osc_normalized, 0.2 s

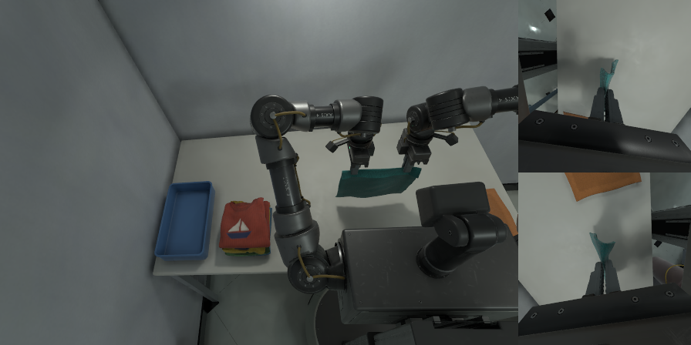R 392 -77 269, -11 -1 -99, -99 2 11, 6. L 396 86 269, -11 0 -99, 99 -2 -11, 4. Base. Camera -127 278 1074, 55 13 -83, 1 -99 -14

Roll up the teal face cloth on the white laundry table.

[-0.092, 0.002, 0.015, -0.001, 0.026, -0.001, 0.87, -0.091, 0.000, 0.014, 0.003, 0.035, 0.000, 0.98, 0.000, 0.000, 0.000]
